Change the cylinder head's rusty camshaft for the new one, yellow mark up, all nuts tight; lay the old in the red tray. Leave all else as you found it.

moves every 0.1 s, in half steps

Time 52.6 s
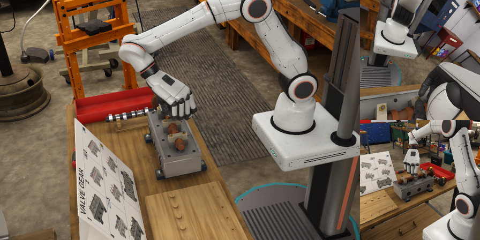C534 R482702550500600500591500458001t524550654i526584657m509561605r486557593l470555585e548609573

R502498502498496502500t500505500i500495500
R502498502498494502500i500494499
R502498500500488500500i501494499
R502498500500482500500t501498500i501494500
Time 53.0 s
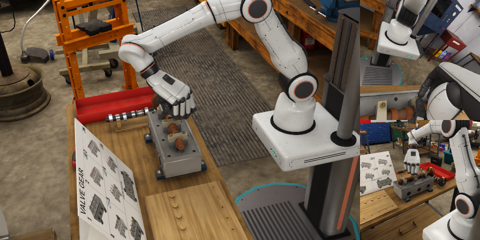C534 R482701550499600499593500464000t524554655i526579657m509561605r486557593l470555585e548609573

R502500500500470500500t500500499i500499499
R502500500500456500500t501504498i501496497m500501498r500500498l500500498
R502500500502430500500t500504498i500497497m500500496r500500496l501500496
R504500502502406500500i501496498m500500496r500500496
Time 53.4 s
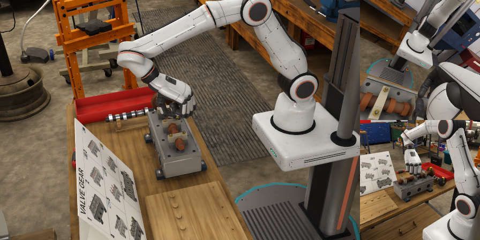C534 R483701550499600498600501506000t524554654i526579656m509562602r486557591l470555582e547610569

R504500502502394500500t501505498i501495498m500500495r500501496l501501497
R504500502502392500500m500500496r500501497l500501497
R504500502504394500500t501506498i501494498m500500496r500501497l500501497
R502500502504394500500i501493497m500501496r500501497l500501497
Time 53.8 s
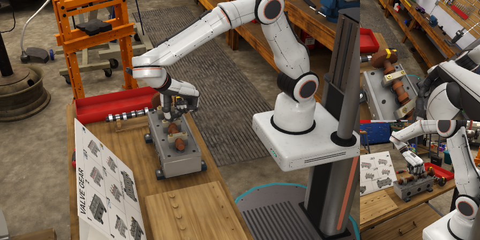C534 R483702550500600498564502577000t524554654i526579657m509562597r486558587l470557578e555607563

R502500502504392500500t501507497r499501497l500501497
R502502502502392500500
R502502502502392500500t501508496i501491496m500500498r499501497l500501498
R502500502502394500500
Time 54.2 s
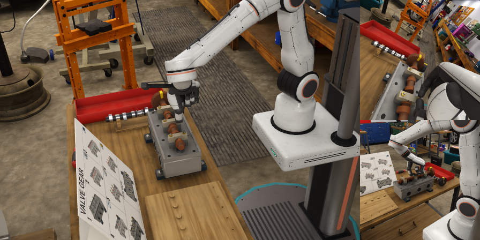C534 R484702551501600499488501599000t524554654i526579657m509563594r485559583l469558576e572600567

R502500502500396502500t502509496m500500497r500502497l501501498
R500500502500400502500t502510495i502490495m500501497
R500500502500406502500
R498500502500410502500m500501498r500501498l500500498
